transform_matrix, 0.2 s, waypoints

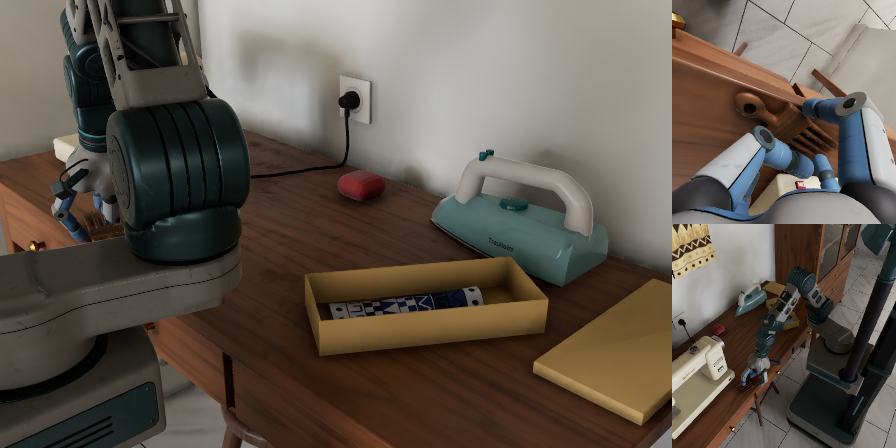R 335 379 19, 9 27 -96, 29 91 29, 21, tips 0 28 121, 42 0 158, 0 68 157, -37 0 158. Camera -127 -642 488, 62 67 -40, 73 -68 -1
matrix: -0.953 0.291 0.089 0.335 0.304 0.912 0.275 0.379 -0.001 0.289 -0.957 0.019; gripper: 0.021; thumb: 0.000 0.028 0.121; index: 0.042 0.000 0.158; middle: 0.000 0.068 0.157; ring: -0.037 0.000 0.158

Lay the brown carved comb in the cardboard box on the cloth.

matrix: -0.894 0.427 0.137 0.324 0.449 0.850 0.275 0.380 0.001 0.307 -0.952 0.018; gripper: 0.020; thumb: 0.000 0.029 0.121; index: 0.040 0.000 0.158
